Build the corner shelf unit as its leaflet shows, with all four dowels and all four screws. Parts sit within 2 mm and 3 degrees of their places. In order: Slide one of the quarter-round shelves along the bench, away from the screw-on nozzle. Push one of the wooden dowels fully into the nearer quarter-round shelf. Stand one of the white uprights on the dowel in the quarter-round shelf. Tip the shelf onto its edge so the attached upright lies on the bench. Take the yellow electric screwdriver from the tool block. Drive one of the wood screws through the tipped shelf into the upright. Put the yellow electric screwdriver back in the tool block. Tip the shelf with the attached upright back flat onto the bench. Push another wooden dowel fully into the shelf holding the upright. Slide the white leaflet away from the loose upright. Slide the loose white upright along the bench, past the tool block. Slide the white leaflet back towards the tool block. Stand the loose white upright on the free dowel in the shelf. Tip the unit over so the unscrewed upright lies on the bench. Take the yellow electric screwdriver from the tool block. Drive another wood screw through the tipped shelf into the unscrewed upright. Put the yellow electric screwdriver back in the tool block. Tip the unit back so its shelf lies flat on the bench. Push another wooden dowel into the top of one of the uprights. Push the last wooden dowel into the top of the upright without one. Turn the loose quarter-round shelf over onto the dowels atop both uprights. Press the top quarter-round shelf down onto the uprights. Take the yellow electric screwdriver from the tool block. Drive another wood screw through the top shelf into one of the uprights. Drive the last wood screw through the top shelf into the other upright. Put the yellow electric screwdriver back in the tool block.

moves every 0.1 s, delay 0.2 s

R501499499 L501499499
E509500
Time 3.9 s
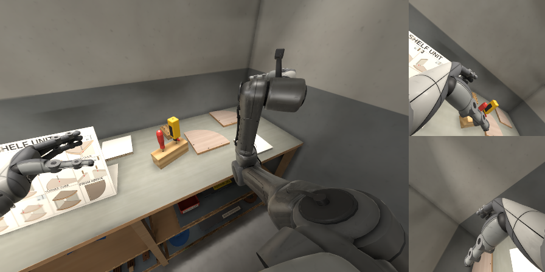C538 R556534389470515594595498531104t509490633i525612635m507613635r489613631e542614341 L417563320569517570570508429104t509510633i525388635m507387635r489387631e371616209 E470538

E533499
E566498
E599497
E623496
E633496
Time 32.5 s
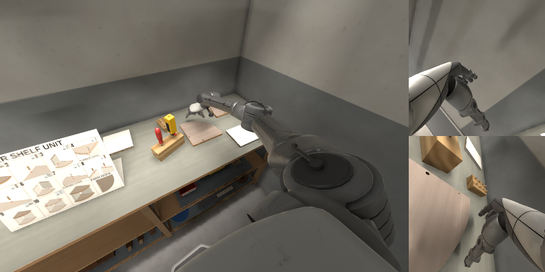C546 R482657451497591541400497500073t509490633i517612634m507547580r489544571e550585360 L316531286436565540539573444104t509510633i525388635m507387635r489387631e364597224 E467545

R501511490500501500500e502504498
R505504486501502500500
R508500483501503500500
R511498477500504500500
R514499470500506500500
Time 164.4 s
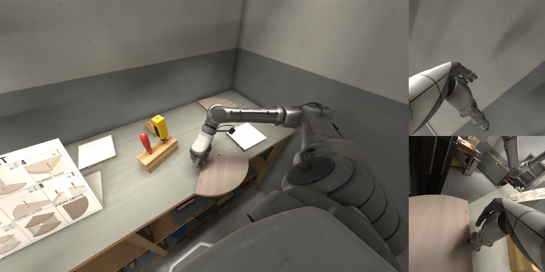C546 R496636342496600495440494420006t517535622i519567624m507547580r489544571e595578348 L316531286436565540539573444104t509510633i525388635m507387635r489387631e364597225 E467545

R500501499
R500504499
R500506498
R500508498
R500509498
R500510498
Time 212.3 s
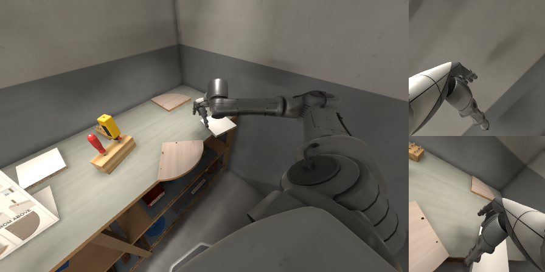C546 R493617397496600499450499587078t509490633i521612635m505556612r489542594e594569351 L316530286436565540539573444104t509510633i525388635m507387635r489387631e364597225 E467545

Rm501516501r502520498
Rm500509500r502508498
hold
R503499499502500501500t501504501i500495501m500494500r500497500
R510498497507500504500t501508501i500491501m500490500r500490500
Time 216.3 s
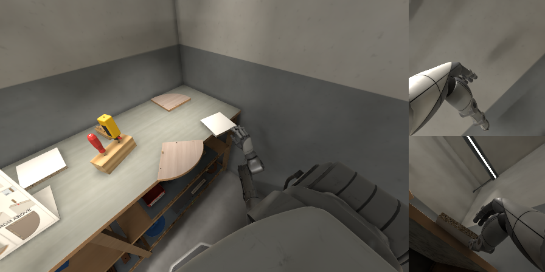C546 R540646401443500582500400500045t514520634i525581635m506582636r489582631e553648284 L315530286436565540539573444104t509510633i525388635m507387635r489387631e364597225 E467545

R487499520499500500500
R489499516
R491499513
R495499507
R499499502
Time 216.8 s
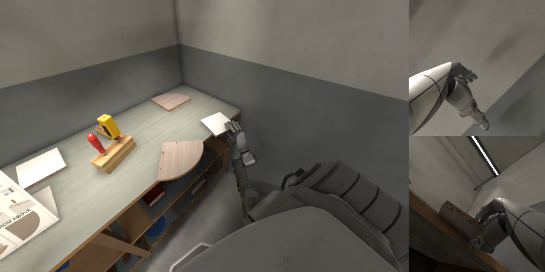C546 R533646412443500582500400500045t514520634i525581635m506582636r489582631e550645294 L316530286436565540539573444104t509510633i525388635m507387635r489387631e364597225 E467545

hold
hold
Rt500503500i500498500m500498500r500498500
Rt501506500i500495500m500494500r500495500
hold
Rt501505500i500495500m500494500r500495500
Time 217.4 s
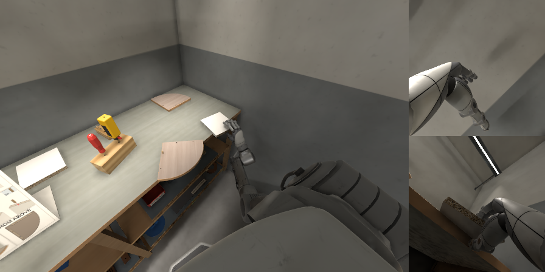C546 R532646414443500582500400500043t514522634i525580635m506581636r489581631e549645296 L316530286436565540539573444104t509510633i525388635m507387635r489387631e364597225 E467545

Rt501504500i500495500m500494500r500495500
Rt501504500i500495500m500494500r500495500
Rt501504500i500495500m500494500r500495500
Rt501504500i500495500m500494500r500495500
Rt501504500i500495500m500494500r500495500
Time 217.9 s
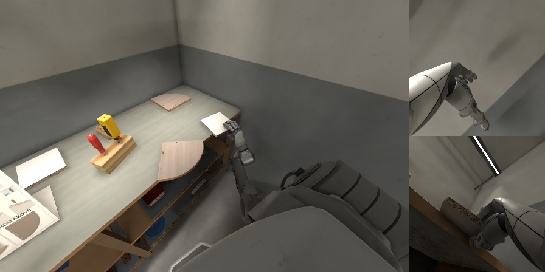C546 R532646414443500582500400501026t515529634i525572635m506571636r489573631e549645296 L316530286436565540539573444104t509510633i525388635m507387635r489387631e364597225 E467545

Rt501504500i500495500m500494500r500495500
Rt501504500i500495500m500499499r500495500
Rt501504500i500495500m500500499r500495500
Rt500501500i500499500m500497499r500494500
Rt501512496i499493497m500493498r500498499
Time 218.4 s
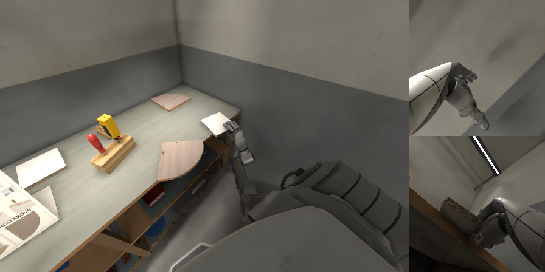C546 R532646414443500582500400500016t516534634i525566636m506566636r489566631e549645297 L316530286436565540539573444104t509510633i525388635m507387635r489387631e364597225 E467545

Rt502523492i498487495m500490497r500495498
Rt503531487i498483493m499489495r500494498
Rt503529488r500495498
Rt503530487m499489495r500495498
Rt503530488r500494498
Rt503529488r500495498
Rt503529488
R500499499t503529488m500489496
R501491499t503529488
R501481499t503530488
R502468498t503530488e497502492
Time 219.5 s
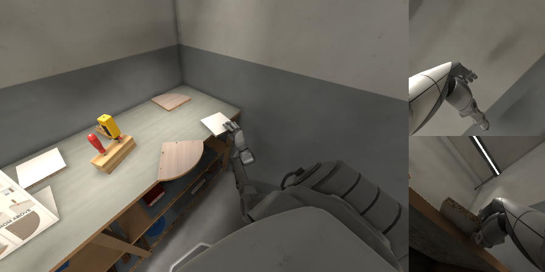C546 R531646414443500582500400500012t516536634i526564635m506564636r489565631e549645296 L316530286436565540539573444104t509510633i525388635m507387635r489387631e364597225 E467545

R502457496t503530487
R501449494t503530487
R498447494500500500500t503530487
R490448494497501497500t503530487
R479451495493502494500t503530487
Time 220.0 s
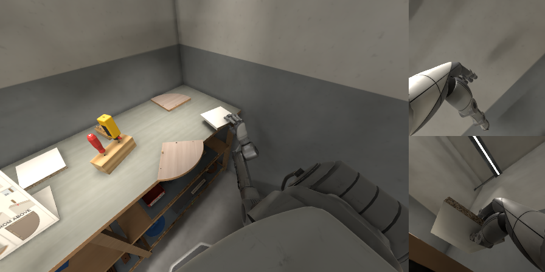C546 R532628413443502582499400501012t516536634i526564635m507564636r489565631e549646291 L316530286436565540539573444104t509510633i525388635m507387635r489387631e364597225 E467545

R469456495490502492500t503530488
R462461496489502491500t503530488
R463466496490502491500t503530488
R466469496491502491500t503530487
R468471497491502492500t503530488
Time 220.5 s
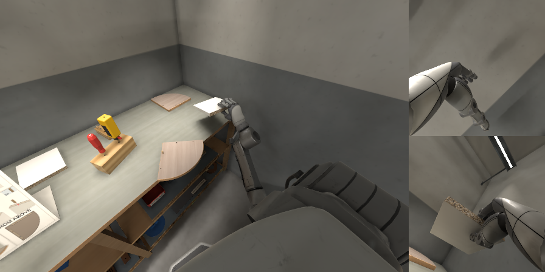C546 R517603411448524582485403519012t516536634i526564635m507564636r489565631e565645290 L316530286436565540539573444104t509510633i525388635m507387635r489387631e364597225 E467545

R469472496492501493500t503530488e577442559
R470475496492501493500t503530488e553439561
R466473497490502491500t503530488e529436566
R461469497488502489500t503530488r500494498
R458466497487502488500t503530487
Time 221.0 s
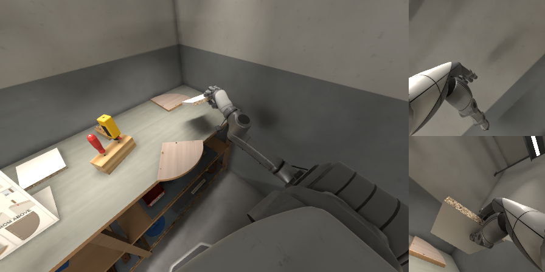C546 R501591410455542579474409533012t516536634i526564635m507564636r489565631e595624312 L315530286435565540539573444104t509510633i525388635m507387635r489387631e363597225 E467545

R458464497486503488500t503530487
R458463497487503488500t503530487
R458463497487502488500t503530488
R459463497487502489500t503529488i497484493
R460464496488502490500t503529488
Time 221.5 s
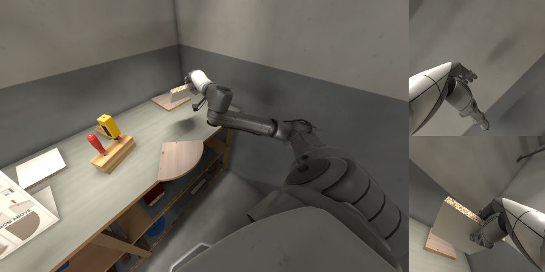C546 R478575408472570566458429557012t516536634i526564635m507564636r489564631e582587351 L316531286435565540539573444104t509510633i525388635m507387635r489387631e364597225 E467545

R467470496491502492500t503530488
R476477497493501494500t503530488
R487486498496500497500t503530488
R497493499499500499500t503530488
R501497499t503530488
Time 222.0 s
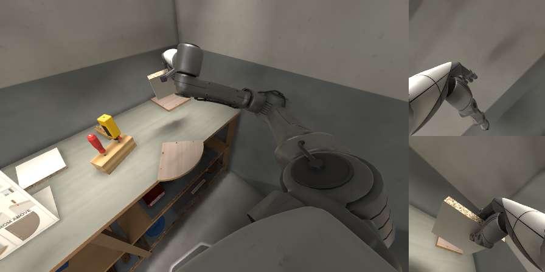C546 R462562407486584553450448569012t516536634i525564635m507564636r489564631e562574362 L316531286436565540540573444104t509510633i525388635m507387635r489387631e364597225 E467545

Rt503530488
Rt503530488
R500500494499497500500t502528489i497485494e503498500
R498503487498493498500t502526490i497486495m500491496e506497500
R497506480496488497500t502525491
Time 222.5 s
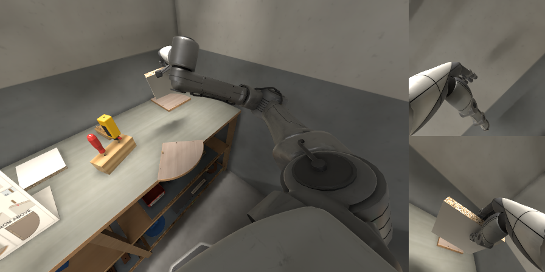C546 R461561406487584552449449570012t516536634i525564635m507564636r489564631e560572362 L316531286436565540539573444104t509510633i525388635m507387635r489387631e364597224 E467545

R495508476495485496500t502524491i498487495
R494509473495484495500t502523491m499492496
R494509472494484495500t502523491r500496498
R494509472494483495500t502523492
R493509472494483494500t502523492i499488495
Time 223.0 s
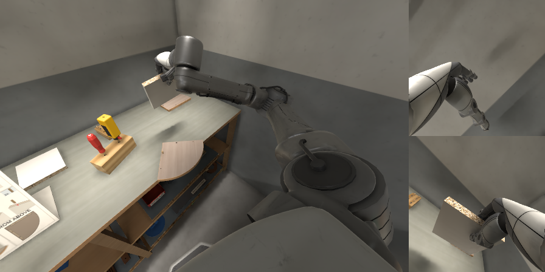C546 R458566395482589541430459559012t516535634i524564635m507564636r489564631e564571362 L316530286436565540539573444104t509510633i525388635m507387635r489387631e364597225 E467545

R493509473494483494500t501523492m500493497r500497499
R493509473494483495500t501523492
R493509473494483495500t501523492i498488496
R494509473494484495500t501523492
R493509473493484495500t501523492
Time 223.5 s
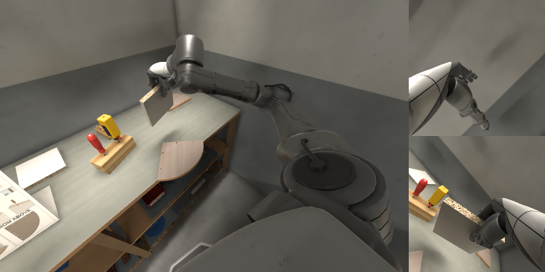C546 R454572380482595526411473537013t516535634i525564635m507564636r489564631e566568362 L316530286436565540539573444104t509510633i525388635m507387635r489387631e364597225 E467545

R493509473493483495500t501523492
R492509473494483495500t501523492
R492510473494483494500t501523492
R493513473494483494500t501523492
R493517473494484495500t501523492
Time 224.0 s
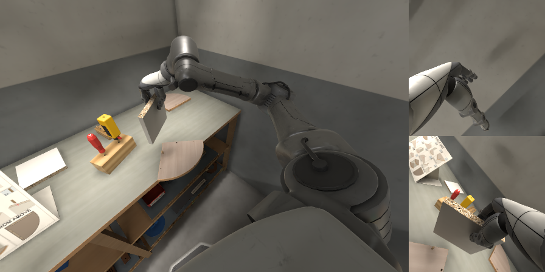C546 R450578367486598512402484514013t516535634i525564635m507564636r489564631e563567363 L316530286436565540539573444104t509510633i525388635m507387635r489387631e364597225 E467545

R494526479495488496500t501523492
R497535487496492497500t501523492
R499535494t501523492
R500527497t501523492
R501515499t501523492
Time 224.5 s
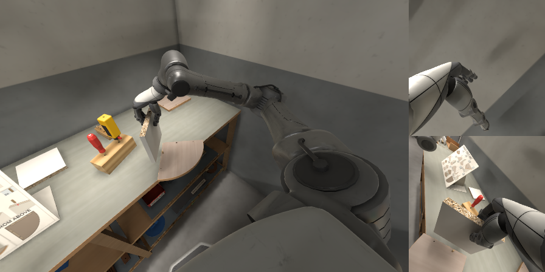C546 R447591355493600500401493490013t516535634i525564635m507564636r489564631e558571363 L316530286436565540540573444104t509510633i525388635m507387635r489387631e364597225 E467545

R502505499t501523492
Rt501523492
R501498499t501523492
Rt501523492
Rt501523492
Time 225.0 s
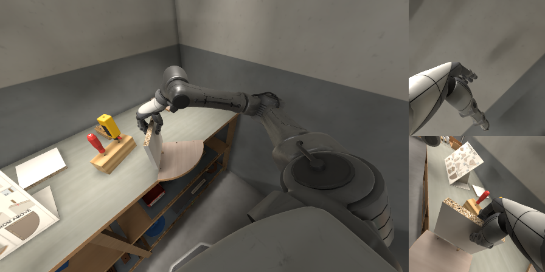C546 R447599354493600499401493489013t516535634i525564635m507564636r489563631e559577362 L316530286436565540539573444104t509510633i525388635m507387635r489387631e364597225 E467545

R501499499t501523492
R502502499498499499500t501523492
R502506498497498498500t501523492
R502508498496498498500t501523492
R501508499497499498500t501523492
R501504499t501523492
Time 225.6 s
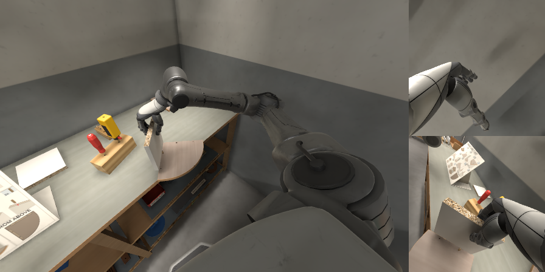C546 R447601354495600497401495488013t516535634i525564635m507564636r489563631e558577362 L316530286436565540539573444104t509510633i525388635m507387635r489387631e364597225 E467545

Rt501523492
Rt501523492
Rt501523492m500493498
R501499499t501523492
R502501499t501523492
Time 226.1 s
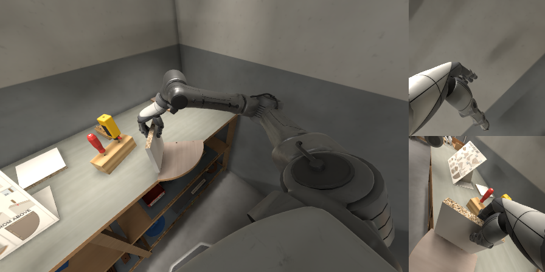C546 R447604354497600495401496487013t516535634i525564635m507564636r489563631e558578361 L316530286436565540539573444104t509510633i525388635m507387635r489387631e364597225 E467545

R502502499t501523492
Rt500523492m499493497
Rt500523492
Rt500523492
Rt500523492
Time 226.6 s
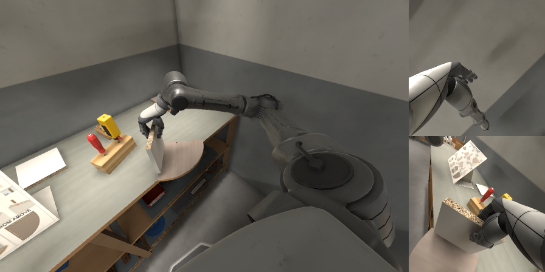C546 R447605353497600495401496487013t516535634i525564636m507564636r489564631e558578361 L316530286436565540539573444104t509510633i525388635m507387635r489387631e364597225 E467545

R501499499t500523492
R501503499t500523492
R502506499t500523492
R502504500t500523492
Rt500523492
Rt500522492
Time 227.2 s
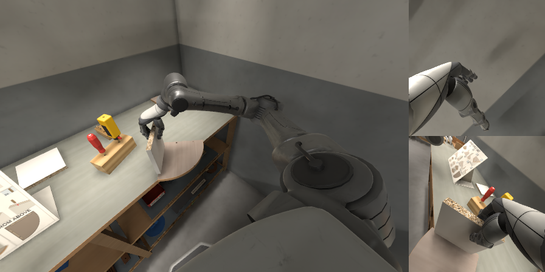C546 R447606353497600495401496487013t516535634i525564636m506564636r489563631e559579361 L316530286436565540539573444104t509510633i525388635m507387635r489387631e364597225 E467545

Rt500522492
R501501499499500500500t500522492
R501502499t500522492
Rt500522492
Rt500522492
Rt500522492
Rt500522492
Rt500522492
R502502499t500522492
R502503499t500522492
R501504499t500522492
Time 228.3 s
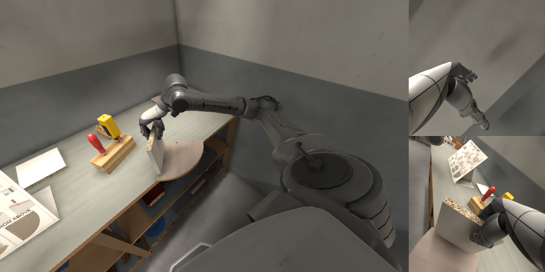C546 R447607354497600494401496487012t516535634i525564636m506564636r489563631e559580361 L316530286436565540539573444104t509510633i525388635m507387635r489387631e364597225 E467545

Rt499522492
Rt499522492
Rt499522492
R502502499t499522492i498487495
R502503499t500529488i498484493m500491496
R502506499t503543478i497475488m500487494r500494498
R502508499t504546474i496473486m500485493
R502510499t505547474i497472486
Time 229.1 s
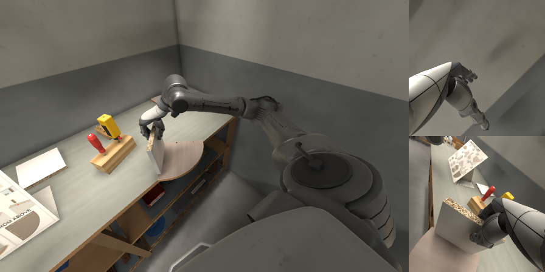C546 R447607354497600494401496487012t516535634i524564635m506564636r489563631e559580361 L316530286436565540539573444104t509510633i525388635m507387635r489387631e364597225 E467545

R502512499t504546474m499484493r500494498
R502513499t504546474
R502514499t507547473m498483492
R502515499t507547473
R502515499t507546473
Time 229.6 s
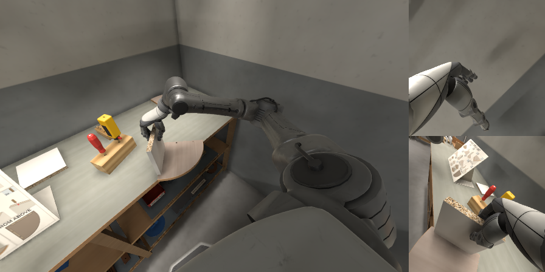C546 R447609354496600495401495487011t516536634i524564635m507563636r489563631e559581361 L316530286436565540539573444104t509510633i525388635m507387635r489387631e364597225 E467545

R502516499t507546473
R502516499t507546473
R502517499t507546474
R502517499t507546474
R502517499t507546474
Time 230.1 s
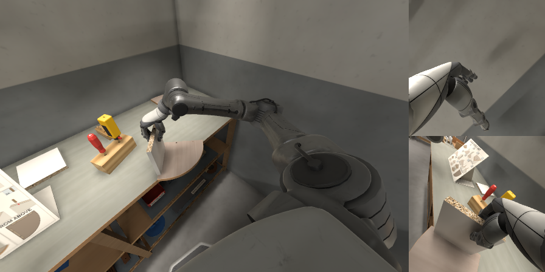C546 R446610355496600495401495487011t516536633i524564635m506563636r489563631e558582361 L315530287436565540539573444104t509510633i525388635m507387635r489387631e364597226 E467545

R502518499t507546474
Rt507546474
Rt507546473
R503519498t507546473
Rt507546474
Rt507546474
Rt507546474
Rt507546474
Rt507546474
Rt507546474
Rt507546474
R502518499t506543477i497475488m499485493r500495498
R502516499t505538482i498478490m499487494r500496499
R503515498t504534485i498481492m500488495r500497499
R503513498t503531488i496483494m500489496
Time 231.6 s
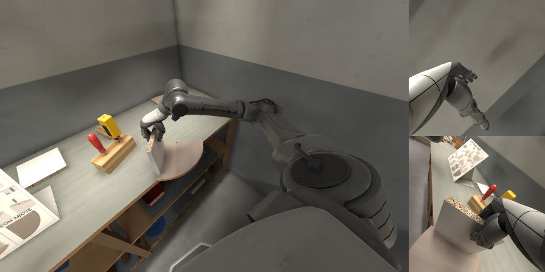C546 R446611355496600495401495487011t516536633i526563635m506563635r489563630e558582361 L315530287436565540539573444104t509510633i525388635m507387635r489387631e364597226 E467545

R503511498t503529489i494485494m500490496r500497499
Rt503527490i496485494r500498499
R502511499t503526490m500490496
Rt503525491i497486495m499491497
Rt502524492
R501499500500500500500t502524492i498487495r500499500
Rt502524492
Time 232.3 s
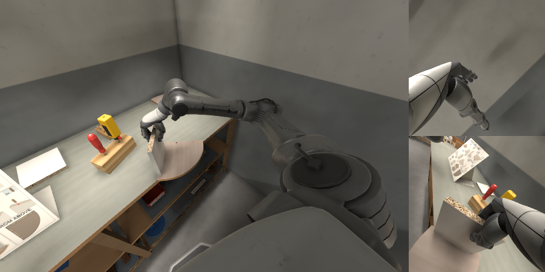C546 R447611355496600495401495487012t516536633i525564635m507563635r488564630e559582361 L315530287436565540539573444104t509510633i525388635m507387635r489387631e364597226 E467545

Rt502524492
Rt503524491m500491496r500498499
Rt503524491
R501498499t503524491
Rt502524491
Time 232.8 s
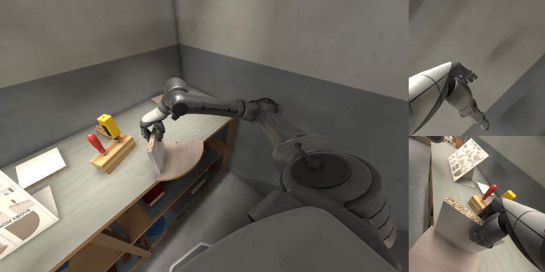C546 R447610354496600495401496487012t516535634i525564635m506564636r488564631e559582360 L316530286436565540539573444104t509510633i525388635m507387635r489387631e364597225 E467545

Rt503524491
Rt503524491
Rt503524491
R501500500t501513497i499493498m500495498r500499500
Rt500501500i500499500m500499500r500499500
Rt500499500i500501500m500501500r500501500
hold
R501500499t500500499i500501499m500501499r500502500
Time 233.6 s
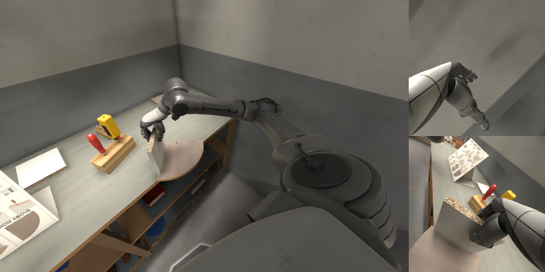C546 R447610354496600495401496487014t516534634i526565636m506564636r488564631e559582360 L316530286436565540539573444104t509510633i525388635m507387635r489387631e364597225 E467545

Rt500499500i500501500m500501500r500502500
Rt499496500i500505500m500505500r500505500
Rt499491500i499508500m500510500r500508500
Rt498490500i499510500m500511499r500511500
Rt499494500
Rt500498500
hold
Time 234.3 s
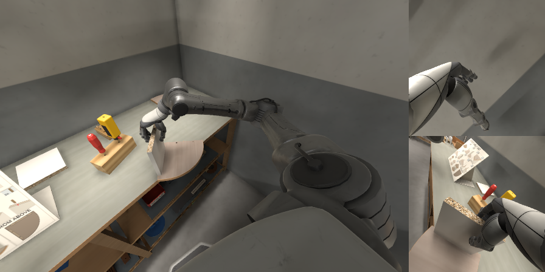C546 R447610354496600495401496487035t514524634i525575635m506576635r488575631e559582360 L316530286436565540539573444104t509510633i525388635m507387635r489387631e364597225 E467545

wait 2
R501497499500500499500
R501493499
R500479500
R499464501501501501500
R493457506503504504500
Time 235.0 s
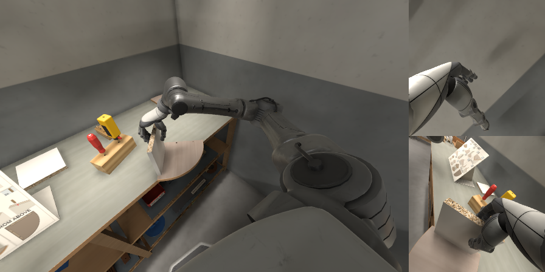C546 R447608354497600494401497487038t514523634i525577636m506578635r488578631e558579361 L316530286436565540539573444104t509510633i525388635m507387635r489387631e364597225 E467545

R487458512506506506500
R482463517509508508500
R480469520510511509500
R481473521509512510500
R484473520509513510500
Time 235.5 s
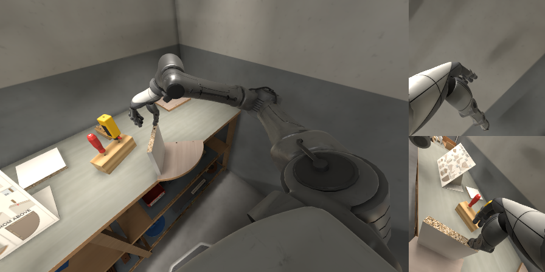C546 R441589359489599503401489495038t514523634i525577636m506578635r488578631e554572364 L316530286436565540539573444104t509510633i525388635m507387635r489387631e364597225 E467545

R488474520508514510500
R491474520507514510500
R495475520506515510500
R498477519505515510500
R501479519504515510500
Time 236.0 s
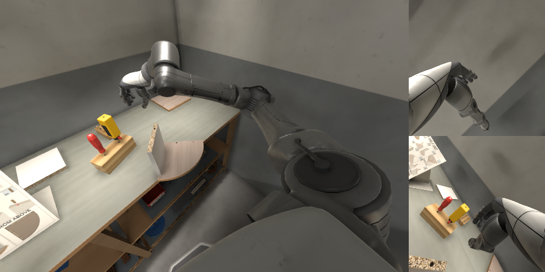C546 R432575371475595521405472516038t514523634i525577636m506578635r488578631e548572364 L316530286436565540539573444104t509510633i525388635m507387635r489387631e364597225 E467545

R504480518502516510500
R507482517501516509500
R508484517501516508500
R508486515501514508500
R507488512501512506500
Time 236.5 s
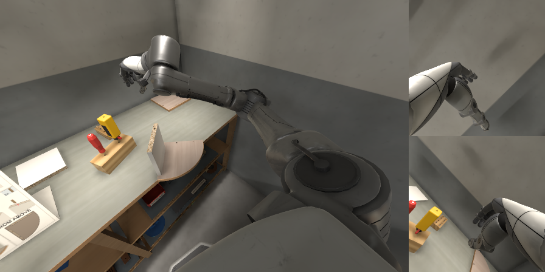C546 R432563382467588534420455540038t514523634i525577636m506578635r488578631e545575363 L316530286436565540539573444104t509510633i525388635m507387635r489387631e364597225 E467545

R504493506501507503500
R502497502
hold
R502499499500500500500
B500500499
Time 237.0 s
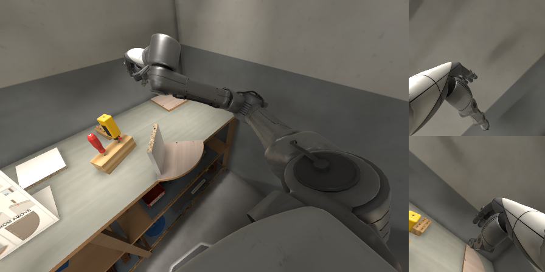C546 R434559388466585541432448552038t514523634i525577636m506578635r488578631e543577363 L316530286436565540539573444104t509510633i525388635m507387635r489387631e364597225 E467545

R501499499 B499502490
B498505474
B497508456
B497510444
B496512438
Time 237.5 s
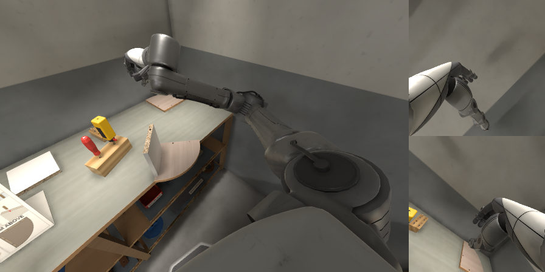C546 R434559388466585541432448552038t514523634i525577636m506578635r488578631e541577364 L316530286436565540539573444104t509510633i525388635m506387635r489387631e365597223 E467545

B496512439
B497510446
B498507460
B498503478
hold
